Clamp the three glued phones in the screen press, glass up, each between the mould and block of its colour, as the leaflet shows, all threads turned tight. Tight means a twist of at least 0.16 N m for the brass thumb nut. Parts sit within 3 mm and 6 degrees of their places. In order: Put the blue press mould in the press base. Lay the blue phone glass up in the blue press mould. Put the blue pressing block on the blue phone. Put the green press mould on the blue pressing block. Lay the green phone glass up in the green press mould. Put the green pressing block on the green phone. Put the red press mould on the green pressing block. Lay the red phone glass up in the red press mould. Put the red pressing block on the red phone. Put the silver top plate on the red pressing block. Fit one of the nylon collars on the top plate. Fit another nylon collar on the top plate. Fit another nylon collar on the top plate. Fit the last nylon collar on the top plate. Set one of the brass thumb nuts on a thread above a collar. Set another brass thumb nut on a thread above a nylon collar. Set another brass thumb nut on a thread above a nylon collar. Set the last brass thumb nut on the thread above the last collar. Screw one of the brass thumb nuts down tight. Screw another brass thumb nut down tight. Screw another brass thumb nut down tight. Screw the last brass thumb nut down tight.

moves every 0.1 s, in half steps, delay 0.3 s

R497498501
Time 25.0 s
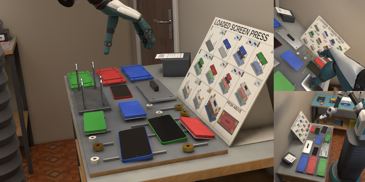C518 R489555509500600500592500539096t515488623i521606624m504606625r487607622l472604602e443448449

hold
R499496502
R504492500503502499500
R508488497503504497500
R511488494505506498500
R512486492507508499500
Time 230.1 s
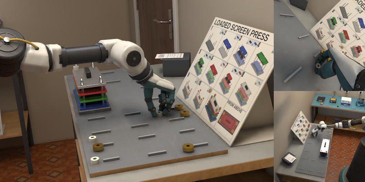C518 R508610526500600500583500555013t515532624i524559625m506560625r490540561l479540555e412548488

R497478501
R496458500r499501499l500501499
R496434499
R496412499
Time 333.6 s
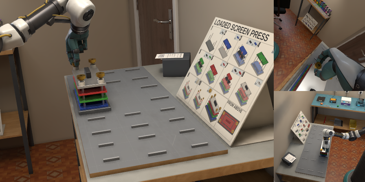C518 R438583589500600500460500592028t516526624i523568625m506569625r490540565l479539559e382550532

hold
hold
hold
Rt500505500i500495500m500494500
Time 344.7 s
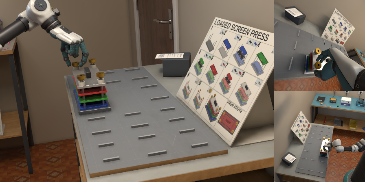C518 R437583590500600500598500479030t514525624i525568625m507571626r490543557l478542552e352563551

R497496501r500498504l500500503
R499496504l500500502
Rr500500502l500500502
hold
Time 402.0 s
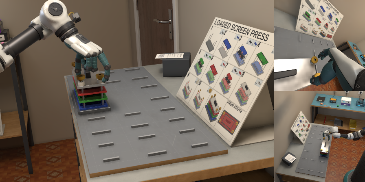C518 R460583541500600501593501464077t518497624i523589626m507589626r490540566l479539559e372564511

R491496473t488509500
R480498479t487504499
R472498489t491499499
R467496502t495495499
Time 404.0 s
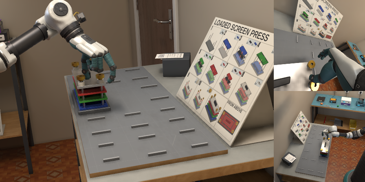C518 R464583537500600501593500463068t524506624i523589626m507589626r490540566l479539559e374563508

R466500510t494491499
R470500520t499489499
R477500525t503489499
R488498525t505491500
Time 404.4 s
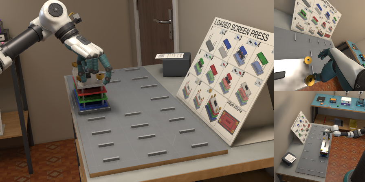C518 R460583534500600500593500463061t511513625i523589626m507589626r490540566l479539559e372564503

R502496522t507495501
R513498516t505500501
R521498506t504504501
R524496499t503506501
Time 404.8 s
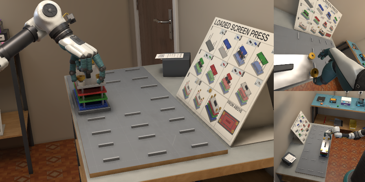C518 R455583538500600501593500464073t510501623i523589626m507589626r490540566l479539559e369566507

R526496489t503509501
R525496482t500512501
R516496476t496514501
R506496474t492513500
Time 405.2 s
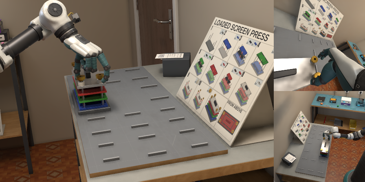C518 R459584541499600501593501464079t516495624i523589626m507589626r490540566l479539559e372564510

R491498475t490508500
R480496481t491502499
R471496491t494498500
R469496503t497496500
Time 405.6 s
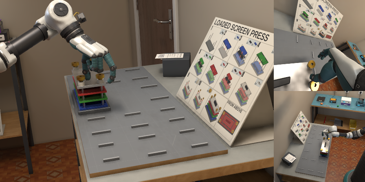C518 R464584537500600501593500463065t521509625i523589626m507589626r490540566l479539559e374563508

R470498511t499493500
R473498519t502491500
R480498524t504489500
R490498526t507490500
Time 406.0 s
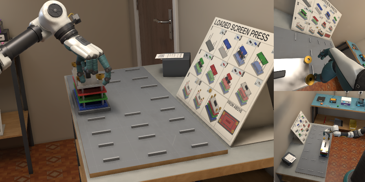C518 R459583534500600500593500463060t510514624i523589626m507589626r490540566l479539559e372564503

R503496525t508494500
R514496519t508497501
R523498507t505500501
R527498498t504503501
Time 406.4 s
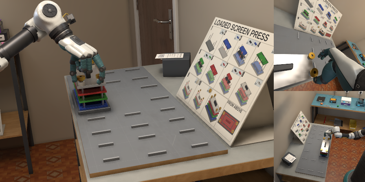C518 R455584538500600500593500464071t509503624i523589626m507589626r490540566l479539559e369566506

R526496489t502506500
R522494483t499509501
R513496477t496511501
R504496474t493510501
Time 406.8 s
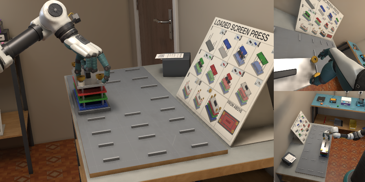C518 R459584540500600501593501464079t518495624i523589626m507589626r490540566l479539559e372564510

R491498475t491507500
R478498478t489503500
R469498485t489499499
R465498497t491494499
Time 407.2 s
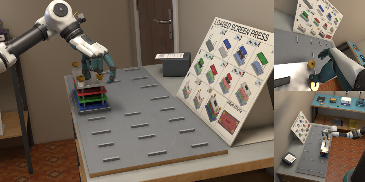C518 R463584537500600501593500463068t524506625i523589626m507589626r490540566l479539559e374563508

R466498510t494492499
R472498521t498491500
R483498526t501493500
R491498527t504494500
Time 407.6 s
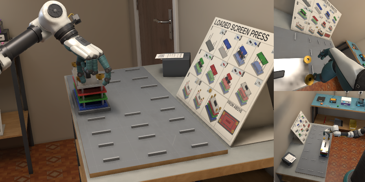C518 R459584533500600500593500463061t511513624i523589626m507589626r490540566l479539559e372564502

R497496518t505497500
Rt505499500
Rt503502501
R496498499t502503501
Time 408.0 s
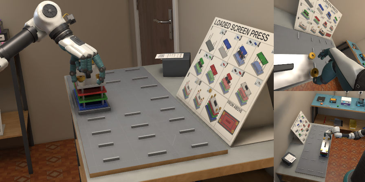C518 R455584538500600500593500464072t509502624i523589626m507589626r490540566l479539559e369566507

Rt501502501i500495500m500494500
R488496504t501500500i500489500m500488500
R480494507i500489500m500488500
R471494512t501499500i500489500m500489500
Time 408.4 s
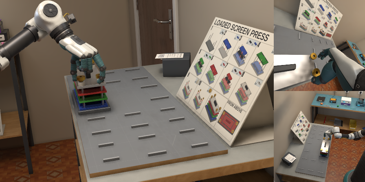C518 R455584539500600500593500464072t514502624i523589626m507589626r490540566l479539559e369566508

R468494511500496500500t500507500i500499499m500498499
R475494509500482500500t501523499i500494498m500493497r500501498l500500498
R488494504500466500500t500509500i500497500m500497500r500501500l500500501
R496496500500450500500t500511500i500497501m500498501r500500501
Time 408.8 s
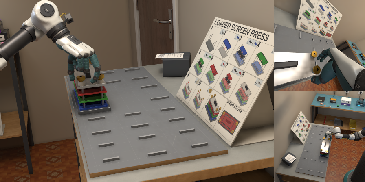C518 R452584540500600500593500464059t515502624i523576626m506575626r490540566l479539559e367568508

R498496499500438500500t500511499i500496500m500495500r500499500l500499500
R497496501500434500500t502528493i499487497m499487496r500500497l500500497
R497496501500434500500t500503500i500498500m500499500r499500500l501500500
R497496501500434500500t499493501i501505501m500507501r500500501l500500501
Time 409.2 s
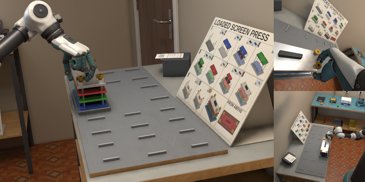C518 R449583541500600500599500486040t515516625i523572625m507571625r490541566l479539560e366568501

R499496502502434501500t498492502i501506501m500508502
R499496502502434501500m500504501
R499496502502434501500t500499500i500501500
R500496500502434501500m500499500
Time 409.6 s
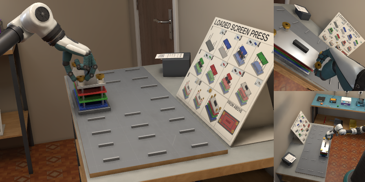C518 R449583541500600499594500534028t516526624i523569625m506568625r490540565l479539559e369561483

R500496500503434499500
R500494500501434498500
R499496502500436500500
R499496502500434500500
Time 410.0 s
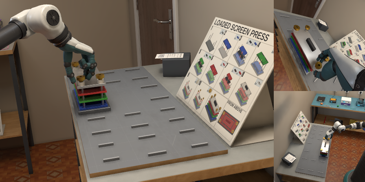C518 R449583541499600500568501574035t515522624i524572625m506572626r490540566l478539559e375550471

R499496502502434501500
R500496500500434500500
R499498502500434500500
R497498501500438500500
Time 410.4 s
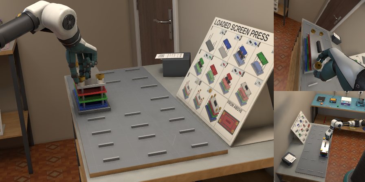C518 R449583541500600500525500597035t515522624i524572625m506571625r490540566l478539559e380545472

R497496501500448500500
R498496499498462499500
R498496499498476499500
hold
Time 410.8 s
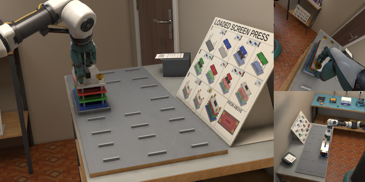C518 R449583541499600500479500598035t515522624i524572625m506571625r490540566l478539559e386545485

R496496499500498500500
hold
hold
hold
